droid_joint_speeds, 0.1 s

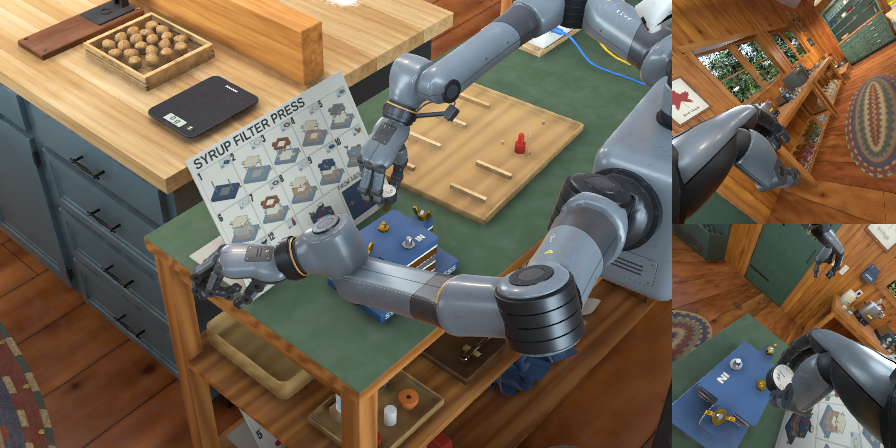R joints 93 45 -85 104 105 -43 -12, 532 76 192, -1 -1 -100, 9 100 -1, 35, tips 17 21 123, 26 73 124, 6 72 124, -14 42 56. L joints 95 123 -120 124 12 -42 100, 550 509 269, 38 24 -89, -77 -45 -46, 40, tips 17 -18 124, 26 -75 125, 6 -75 124, -13 -40 66. Torso joints 710. Base. Camera -220 1238 1294, 46 -61 -65, -81 -58 -3

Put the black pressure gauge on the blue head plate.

[0.11, -0.03, -0.06, -0.05, 0.11, 0.02, -0.03, 0.79, 0.000, 0.000, 0.000, 0.000, 0.000, 0.000, 0.000, 0.000, 0.000, 0.000, 0.000, 0.000, 0.01, 0.02, 0.03, 0.00, 0.07, 0.00, -0.07, 0.58, 0.000, 0.000, 0.000, 0.000, 0.000, 0.000, 0.000, 0.000, 0.000, 0.000, 0.000, 0.000, -0.016, 0.000, 0.000, 0.00]
